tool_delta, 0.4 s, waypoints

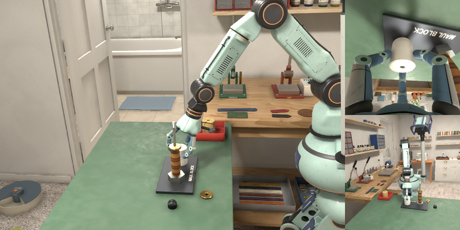R -4 704 1251, -35 93 -3, -42 -18 -89, 53, tips 0 -35 147, 29 17 147, -30 18 146. Base. Camera 765, -2 41 91, 100 5 0

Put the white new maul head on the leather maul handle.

R487508461500500500483t500511496i486491495m515491496 B500500500
